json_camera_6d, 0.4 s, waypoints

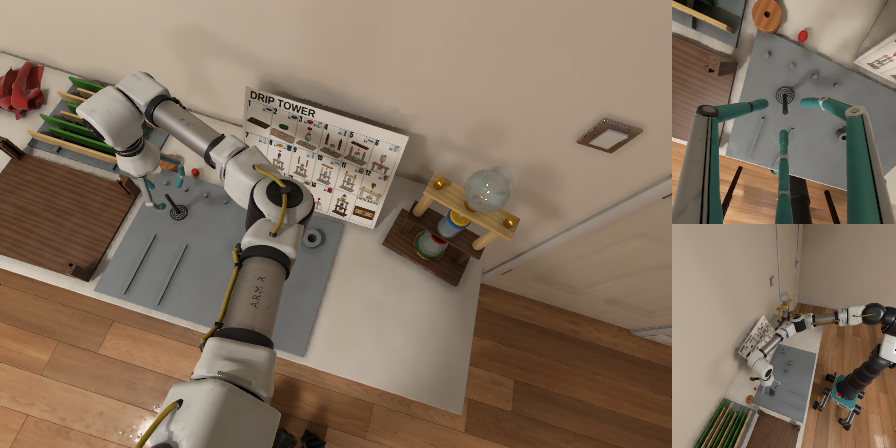R -429 -80 918, -10 37 92, 91 42 -7, 56, tips 0 -34 200, 31 17 200, -30 17 199. Base. Camera 1001, 10 -37 -92
{"arm": {"position": [-0.429, -0.080, 0.918], "rotation": [0.411, -0.828, 0.381, 0.906, 0.418, -0.067], "gripper": 0.056, "thumb": [0.000, -0.034, 0.200], "index": [0.031, 0.017, 0.200], "middle": [-0.030, 0.017, 0.199]}, "base": [0.000, 0.000, 0.000]}

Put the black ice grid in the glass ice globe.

{"arm": {"position": [-0.431, -0.072, 0.937], "rotation": [0.411, -0.829, 0.380, 0.906, 0.419, -0.066], "gripper": 0.030, "thumb": [0.000, -0.022, 0.199], "index": [0.019, 0.011, 0.198], "middle": [-0.019, 0.010, 0.198]}, "base": [0.000, 0.000, 0.000]}
